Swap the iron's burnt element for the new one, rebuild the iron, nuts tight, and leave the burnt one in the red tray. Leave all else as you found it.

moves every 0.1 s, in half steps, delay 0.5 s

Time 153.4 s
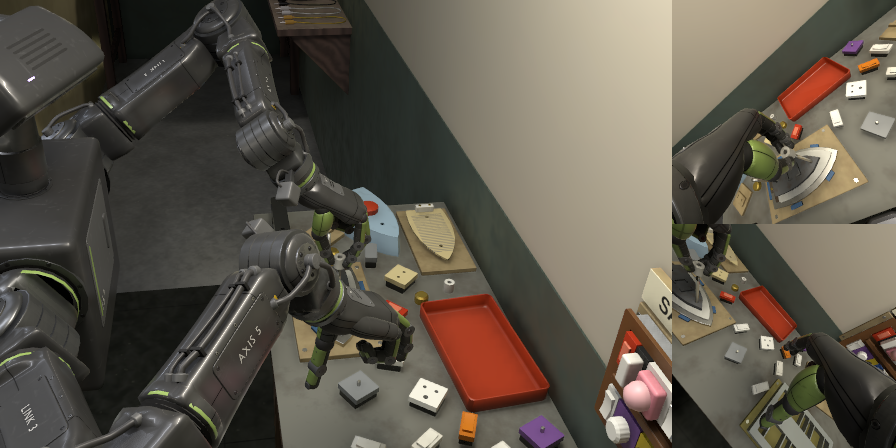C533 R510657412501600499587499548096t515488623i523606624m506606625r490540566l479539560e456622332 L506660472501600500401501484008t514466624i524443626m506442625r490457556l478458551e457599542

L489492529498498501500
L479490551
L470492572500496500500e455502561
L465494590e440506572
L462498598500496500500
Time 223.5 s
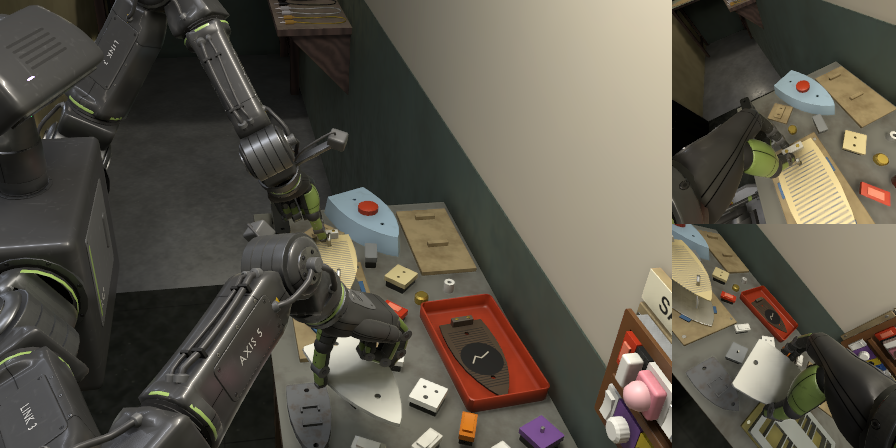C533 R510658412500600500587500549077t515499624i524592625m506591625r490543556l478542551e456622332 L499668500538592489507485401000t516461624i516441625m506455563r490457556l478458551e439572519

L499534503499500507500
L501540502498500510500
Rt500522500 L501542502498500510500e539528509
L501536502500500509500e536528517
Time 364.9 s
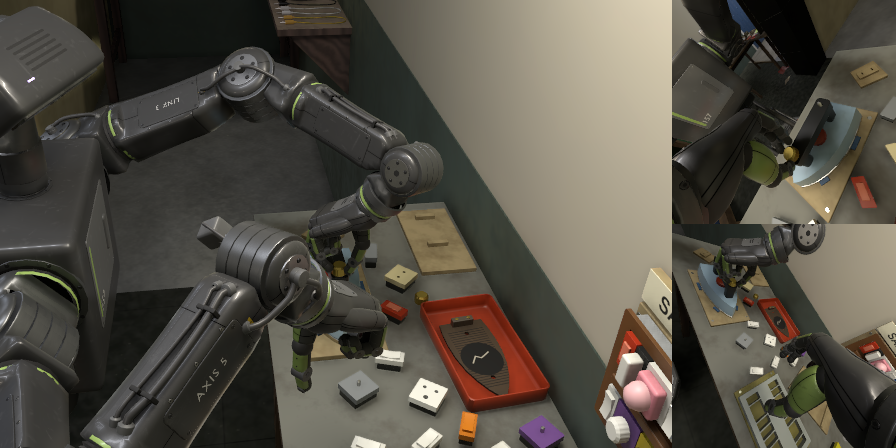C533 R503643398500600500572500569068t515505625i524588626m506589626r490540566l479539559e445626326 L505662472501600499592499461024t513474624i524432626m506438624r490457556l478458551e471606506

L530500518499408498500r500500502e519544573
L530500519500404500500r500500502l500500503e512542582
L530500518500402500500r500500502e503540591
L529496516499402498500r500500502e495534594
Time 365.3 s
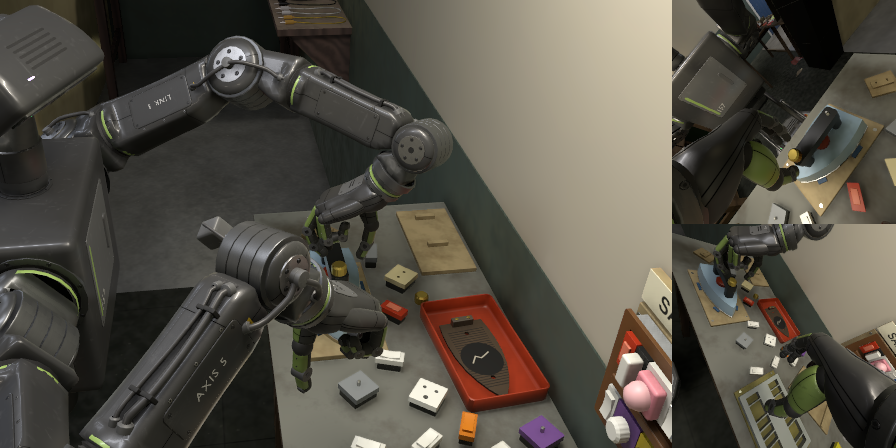C533 R503643398500600500572499569068t515505625i524588626m506588626r490540566l479539559e445626326 L508656472502600499599498488037t515480625i524428625m506426625r490460561l479461556e469602504

L529496516499402498500r500500502l501500501e485536596
L529496516499402498500e479536592
L529496516499402498500
L529498516499402498500
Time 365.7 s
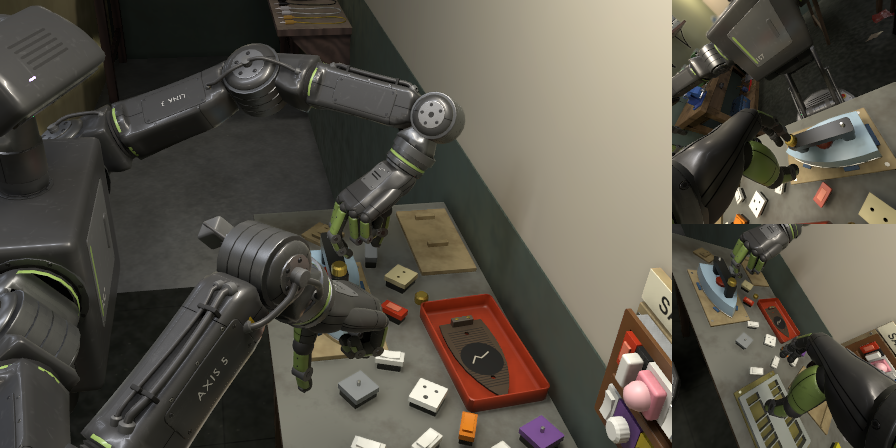C533 R503643398500600500572500569068t515505625i524588626m506588626r490540566l479539559e445626326 L515656476502600500582499557036t515479625i524428625m506428626r490460564l478461559e472611522

L529498516500402500500
L529498516500402500500e458458538
L531498515499402498500e459440520
L529498516499402498500e464430498
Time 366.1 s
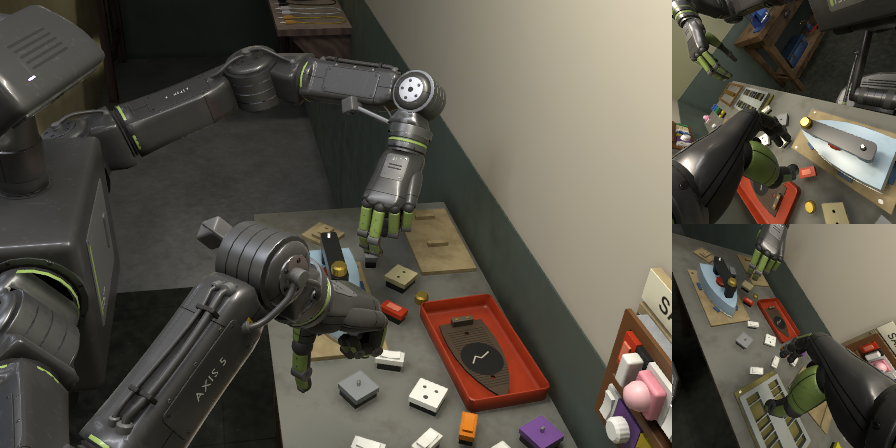C533 R503643398500600500572500569068t515505625i524588626m506588626r490540566l479539559e445626326 L523656480502600500522500598036t515479625i524428625m506428626r490460566l479461560e467617541

L528498514499404498500e468418472
L528500514500406500500e478414444
L529502516500404500500e484414418
L530506518500404500500e495432404
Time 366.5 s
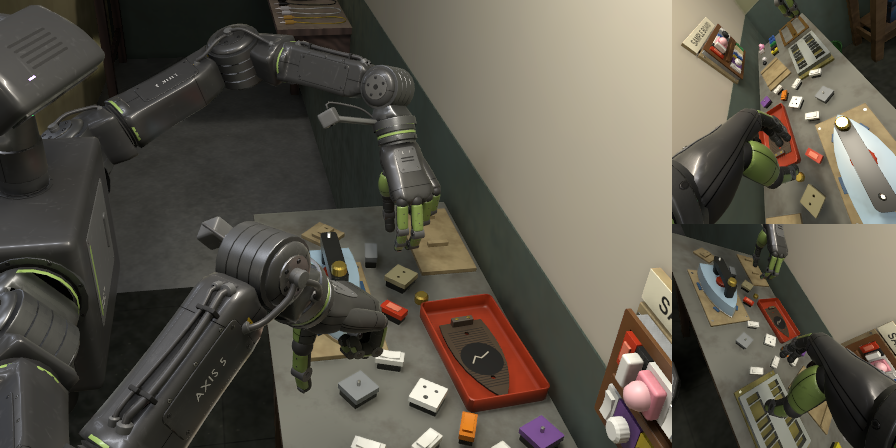C533 R503643398500600500572500569068t515505625i524588626m506588626r490540566l479539559e445626326 L529655483501600501458500591036t515479625i524428625m506428626r490460566l479461560e460612549

L524520516502414499500e511470421
L521538513502430499500e528508450
L514566511500454500500e540538482
L508586508500474500500e544558505
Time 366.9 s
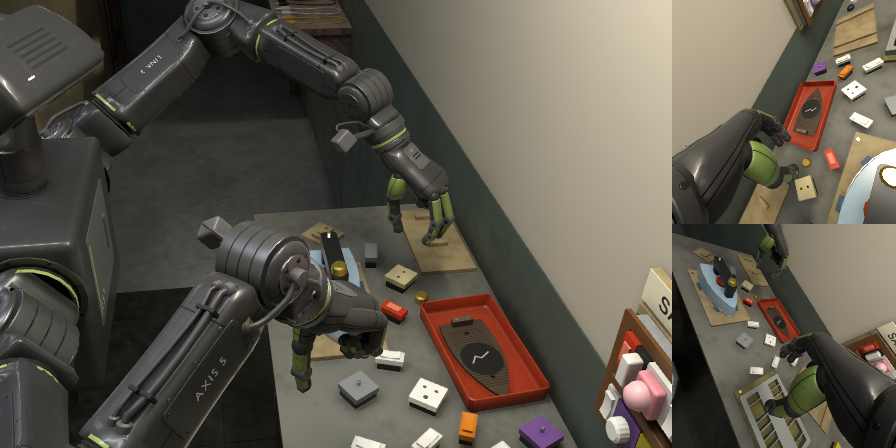C533 R503643398500600500572500569068t515505625i524588626m506588626r490540566l479539559e445626326 L537655486501600500405501531036t515479625i524428625m506428626r490460566l479461560e453591539

L502590504e540564515
L498578501e533564520
L497556499e524554520
L497536499e515540515
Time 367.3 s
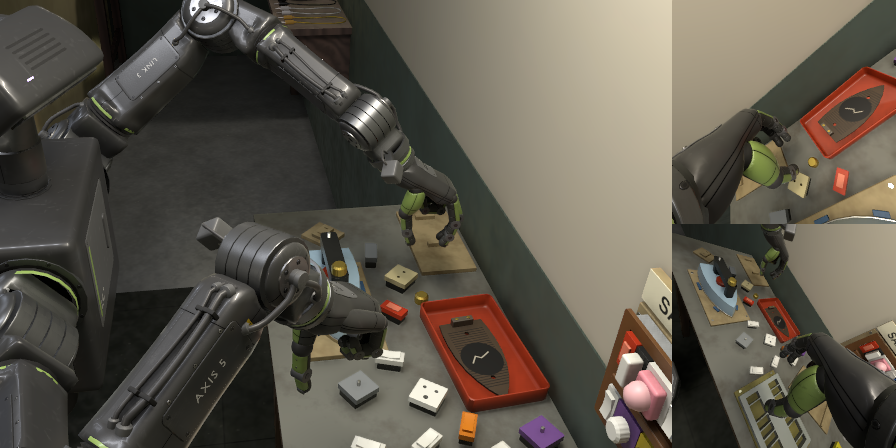C533 R503643398500600500572500569068t515505625i524588626m506588626r490540566l479539559e445626326 L541662488501600500401501483036t515479625i524428625m506428626r490460566l479461560e456589528

L496516502499498498500e508524509
hold
L498498501500500500500
L498498501
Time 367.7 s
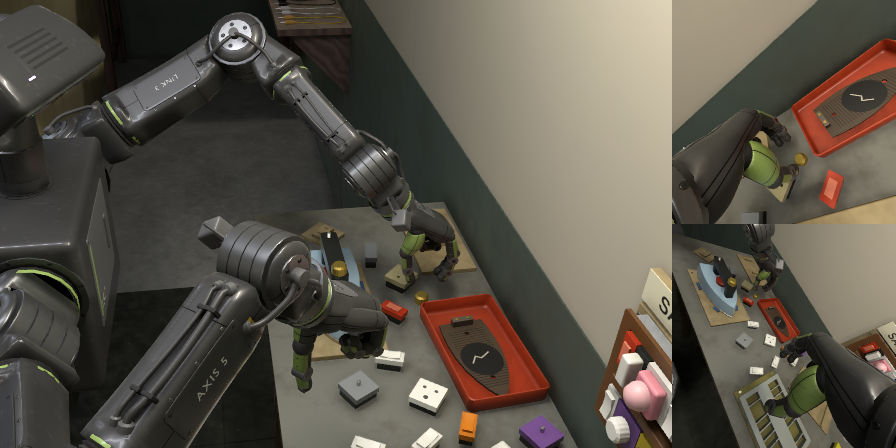C533 R503643398500600500572500569068t515505625i524588626m506588626r490540566l479539559e445626326 L542682488501600500403501476036t515479625i524428625m506428626r490460566l479461560e465604532

hold
hold
L497508503e504514505
L497520503e507528512
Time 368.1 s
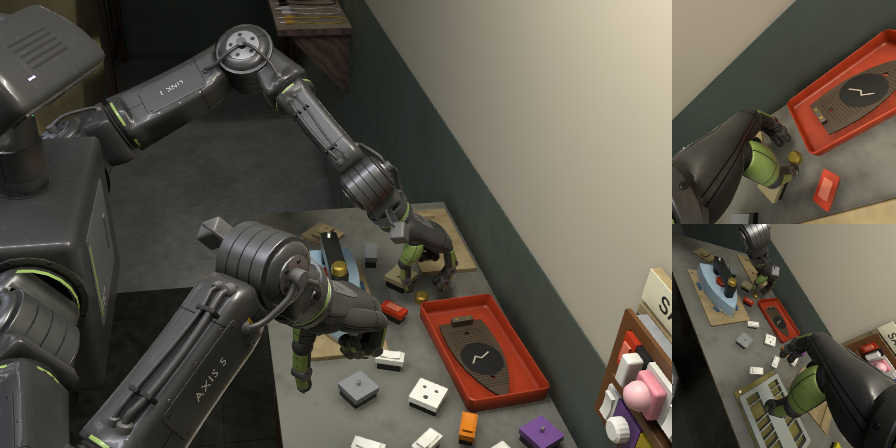C533 R503643398500600500572500569068t515505625i524588626m506588626r490540566l479539559e445626326 L542684488501600500403501475036t515479625i524428625m506428626r490460566l479461560e466607534

L497528503e508530509
L497526503
L496516502
L496504502
hold
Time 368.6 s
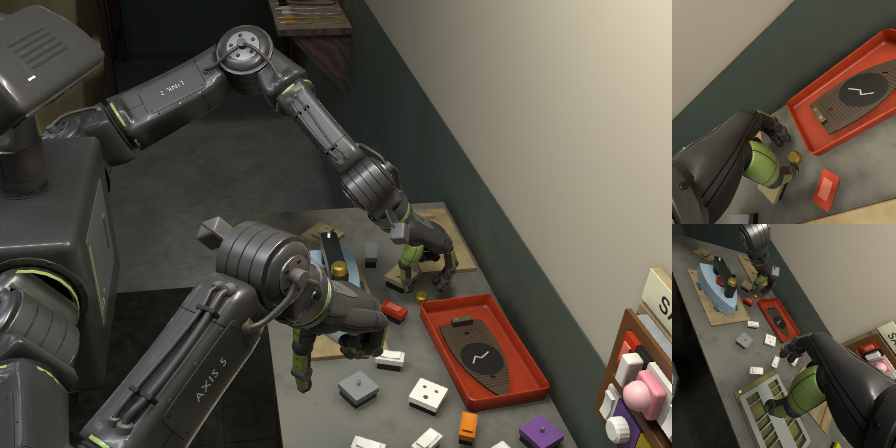C533 R503643398500600500572500569068t515505625i524588626m506588626r490540566l479539559e445626326 L542686488501600500403501475036t515479625i524428625m506428626r490460566l479461560e467610535

hold
Lt500494500i500505500m500506500
hold
Lt500494500i500505500m500506500
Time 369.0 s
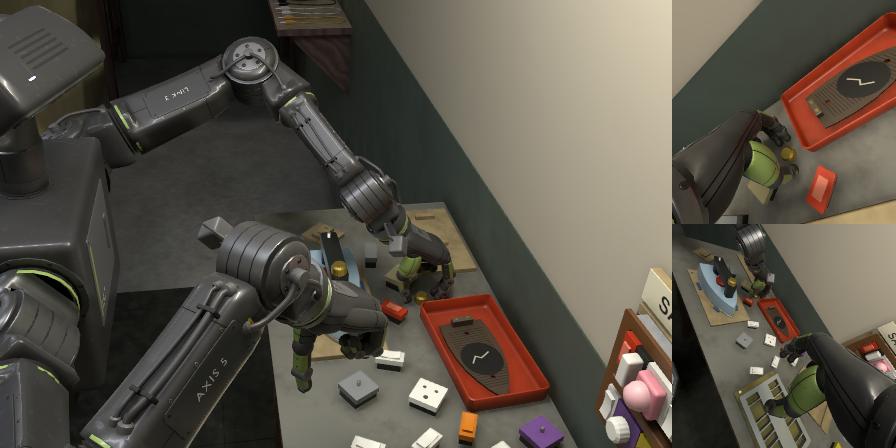C533 R503643398500600500572500569068t515505625i524588626m506588626r490540566l479539559e445626326 L542690489501600500403501475036t515479625i524428625m506428626r490460566l479461560e468613536

Lt500494500i500505500m500506500
Lt500495500i500505500m500506500
Lt500495500i500505500m500506500
Lt500499500i500506500m500501500
Lt500496499i500501500m500502499
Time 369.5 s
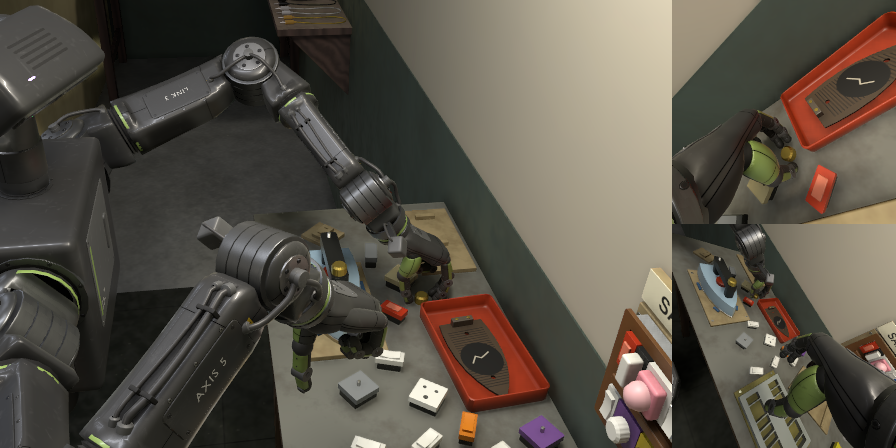C533 R503643398500600500572500569068t515505625i524588626m506589626r490540566l479539559e445626326 L542690489501600500403501475026t515474625i524432625m506433626r490460566l479461560e468613536

Lt501490497i500502499m500504498r500500499l500500499
Lt501487496i499503498m500506497r500500497l500500497
Li499505498l501500497
Lt500490497r500500497
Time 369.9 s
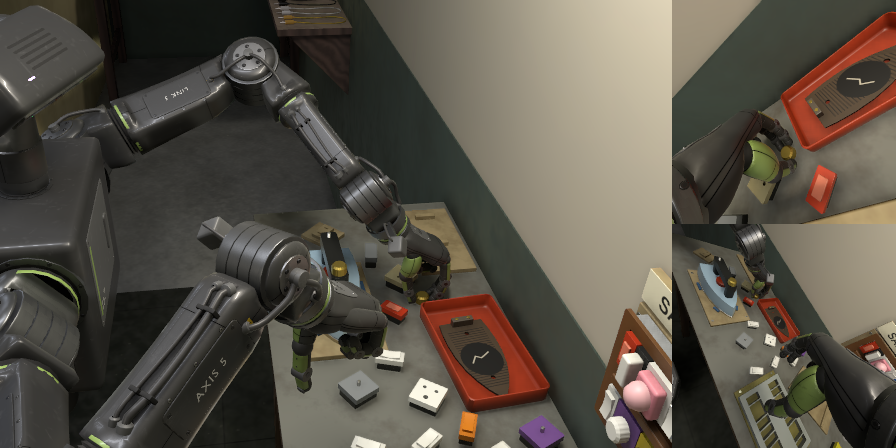C533 R503643398500600500572500569068t515505625i524588626m506588626r490540566l479539559e445626326 L542690489501600500403501475018t515470625i524437626m506438626r490460566l479461560e468613536

Lr500500497l501499497
hold
Lr500500497l500500498
Lr500499497l500500498
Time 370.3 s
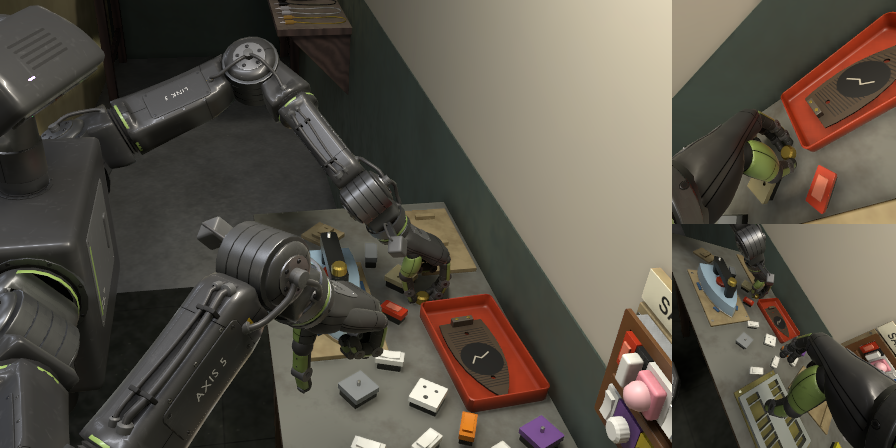C533 R503643398500600500572500569068t515505625i524588626m506588626r490540566l479539559e445626326 L542690489501600500403501475016t516469625i524437625m506438626r490460564l479461558e468613536

hold
hold
L498486501r500499498l500499498
L498470501
L497446503
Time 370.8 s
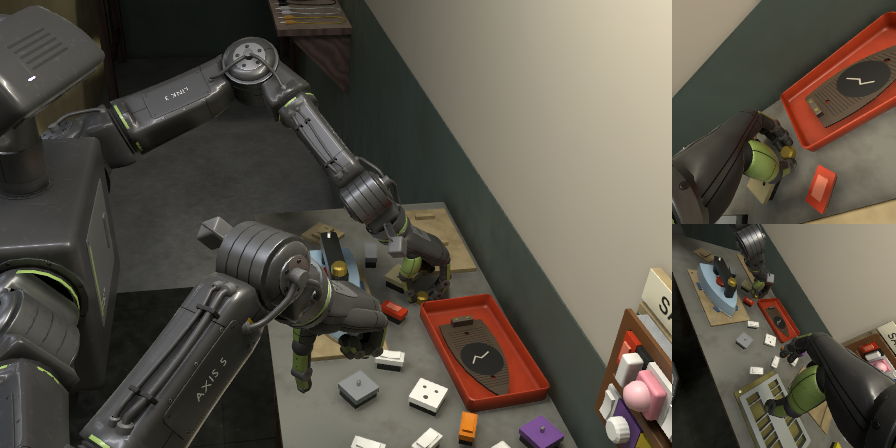C533 R503643398500600500572500569068t515505625i524588626m506589626r490540566l479539559e445626326 L542690489501600500403501475016t515469625i524438625m506438625r490460560l479460555e468613536

L497426503r499499499l500499499
L498406501e480456500
L496400502500498500500e478452494
L488406503500486500500t501488497m500506498
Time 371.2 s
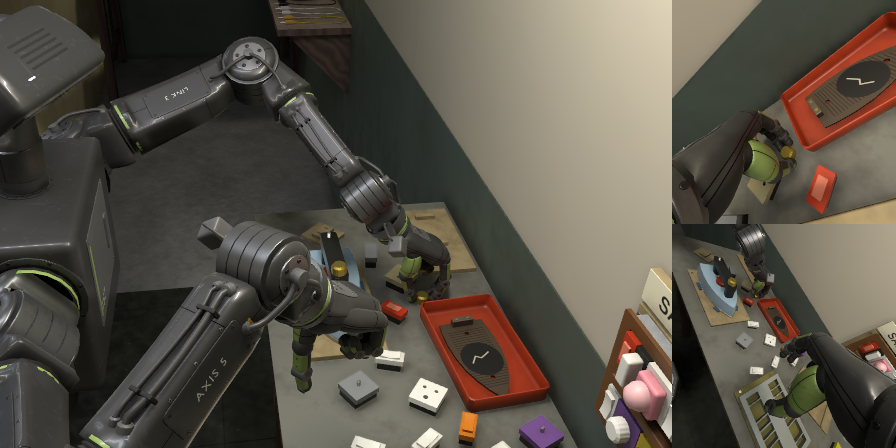C533 R503643398500600500572500569068t515505625i524588626m506588626r490540566l479539559e445626326 L542689489501600500403501475016t515469625i524438625m506438625r490458557l479459552e467612536

L478422505500472500500t501486496i499506498m500507497
L466446506500450500500i499507498
L452470510500430500500
L442488512500414500500e506484460
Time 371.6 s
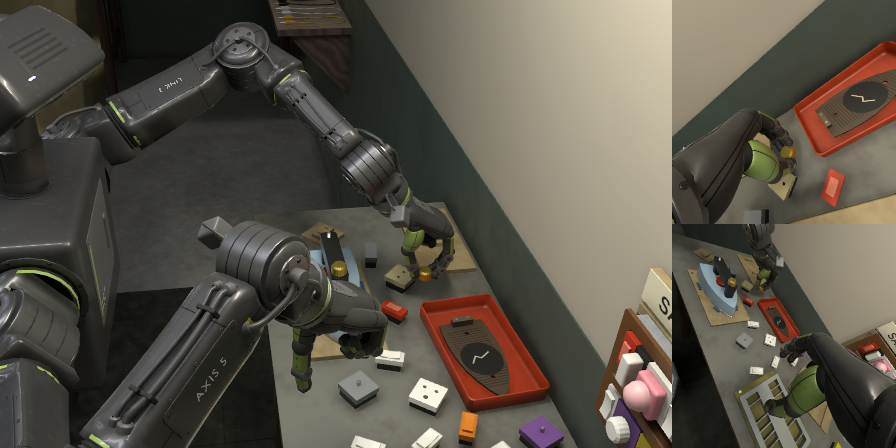C533 R503643398500600500572500569068t515505625i524588626m506588626r490540566l479539559e445626326 L542672489501600500403501475016t515469625i524438625m506438625r490458556l478458551e463603537

L437496515501406502500
L437500515501402502500
L435500516501402502500
L432502515501402502500e505494461
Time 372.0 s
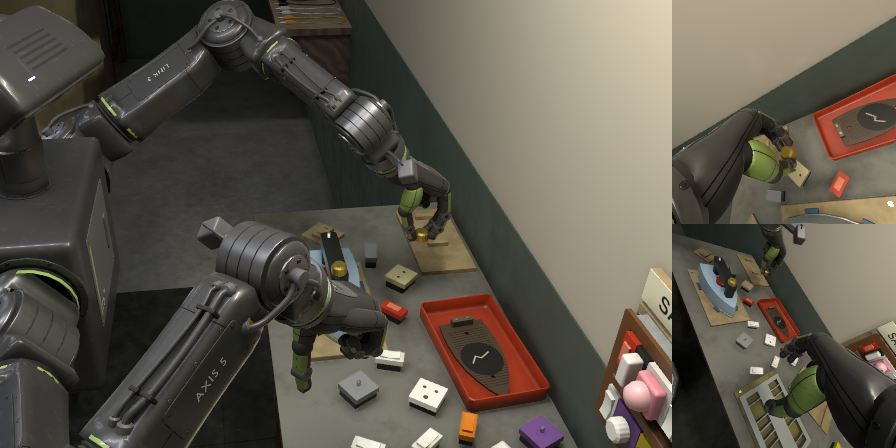C533 R503643398500600500572500569068t515505625i524588626m506588626r490540566l479539559e445626326 L536657490501600499414501448016t515469625i524438625m506438625r490457556l478458551e460595532

L433500516501402502500e501492467
L437498515501404502500e502500484
L442500512500410500500e503504501
L450500511500424500500e501500506
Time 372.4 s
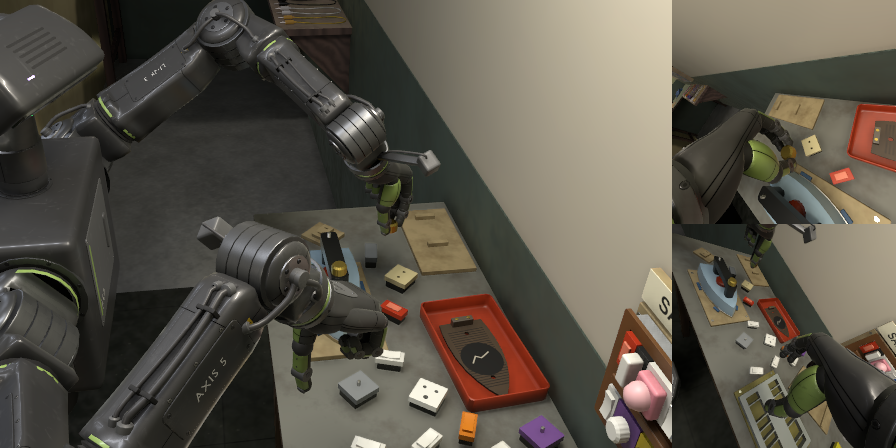C533 R503643398500600500572500569068t515505625i524588626m506588626r490540566l479539559e445626326 L522657492501600499469499405016t515469625i524438625m506438625r490457556l478458551e462594524

L461502511501442502500e486478484
L476510506501464502500e485472470
L488514503500484500500e491482475
L495510502e497494488
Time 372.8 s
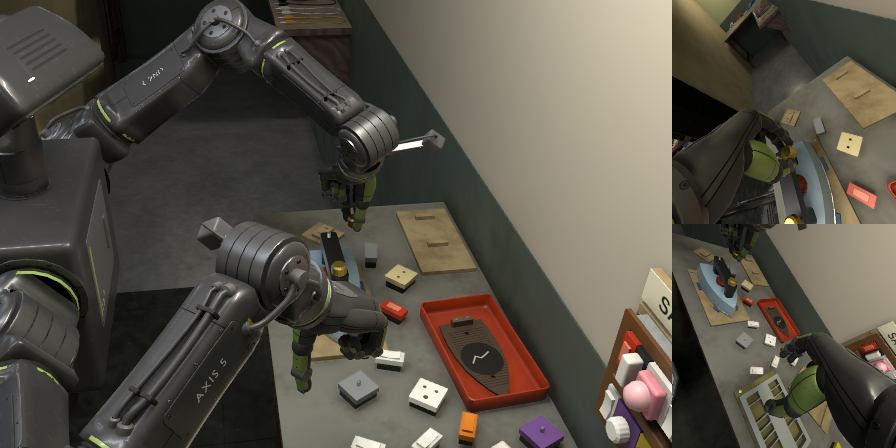C533 R503643398500600500572500569068t515505625i524588626m506588626r490540566l479539559e445626326 L509657495502600499539498408016t515469625i524438625m506438625r490457556l478458551e462593521

hold
hold
hold
L498504501500498500500
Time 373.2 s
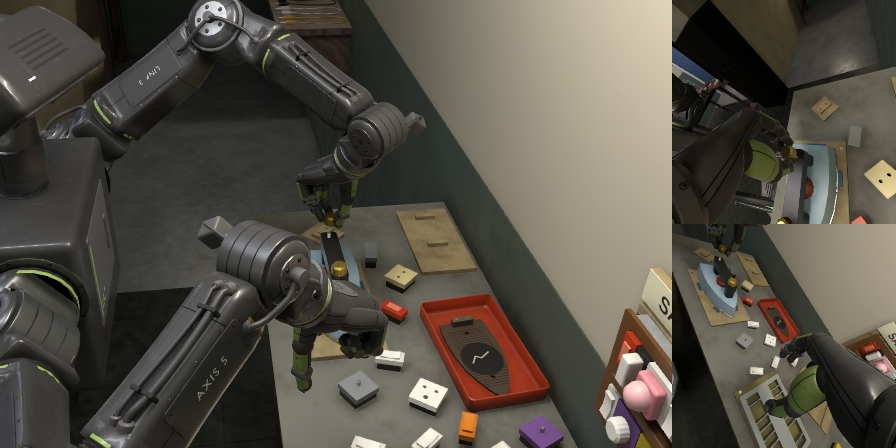C533 R503643398500600500572500569068t515505625i524588626m506588626r490540566l479539559e445626326 L502658496502600500569499428016t515469625i524438625m506438625r490457556l478458551e460589518

L498508501
L498508501e501500493
L496508502e501498493
L496506502e500500496
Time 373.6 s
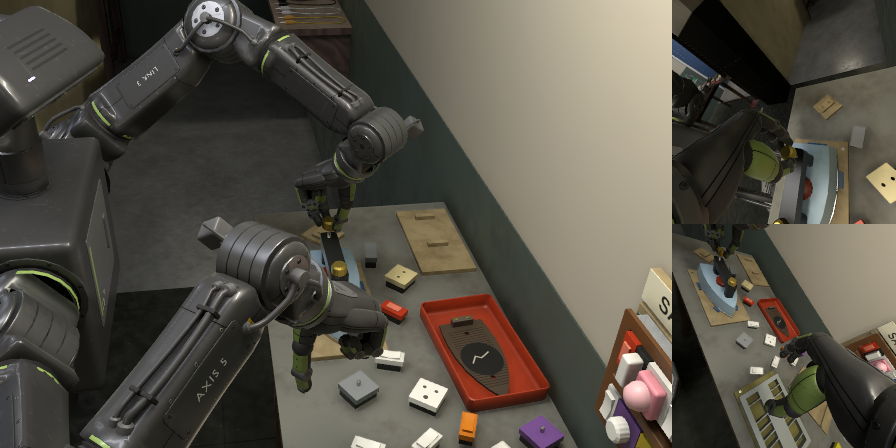C533 R503643398500600500572500569068t515505625i524588626m506588626r490540566l479539559e445626326 L502660496502600500570499429016t515469625i524438625m506438625r490457556l478458551e459589516

L496506502
L498502501
hold
Lt501490497i499504498m500505498
